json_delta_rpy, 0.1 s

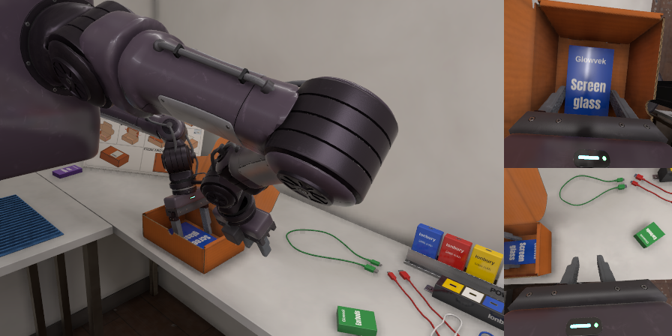R 377 -260 933, 54 0 -84, 1 -100 0, 34. L 437 -15 820, 0 -34 -94, -100 0 0, 83. Base. Camera -207 -679 1387, 74 57 -37, 63 -77 8

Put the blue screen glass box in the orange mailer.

{"left": {"grip": 0.87}}
